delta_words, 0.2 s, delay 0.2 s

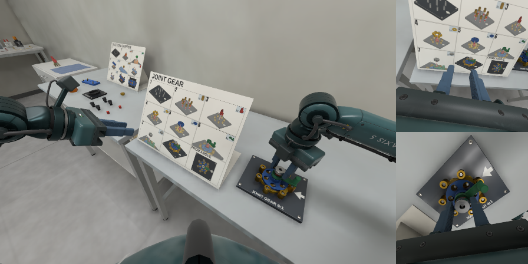R 250 364 261, 1 100 1, 44 1 -90, 33. L -206 251 317, 55 57 61, 74 0 -67, 32. Base. Camera 1295, 0 64 77, 100 0 0

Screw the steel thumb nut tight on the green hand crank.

R right 0 ccw 51 L right 0 B500500500
